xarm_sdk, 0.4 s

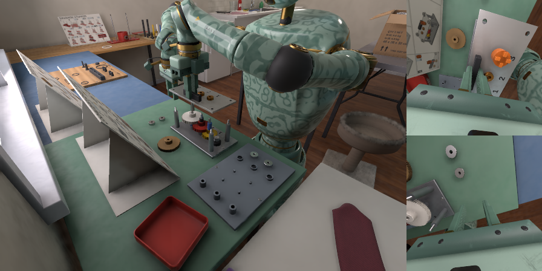R 477 -234 91, 1 0 -100, 5 -100 0, 39. L 505 -17 186, 0 0 -100, -99 -16 0, 12. Base. Camera 791 510 461, -43 -68 -59, -84 54 -1
right.set_servo_cartesian([477.4, -233.9, 90.6, 179.8, -0.4, 2.7])
right.set_gripper_position(300)
left.set_servo_cartesian([504.7, -16.8, 186.1, -179.8, 0.2, -80.6])
left.set_gripper_position(89)
base.move(0.0, 0.0, 0.0)

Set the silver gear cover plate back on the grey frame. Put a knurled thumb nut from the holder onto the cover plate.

right.set_servo_cartesian([477.2, -233.9, 90.7, 179.8, -0.4, 2.7])
left.set_servo_cartesian([503.5, -19.4, 182.2, -180.0, 0.2, -80.6])
left.set_gripper_position(0)
base.move(-0.1, -0.1, 0.0)
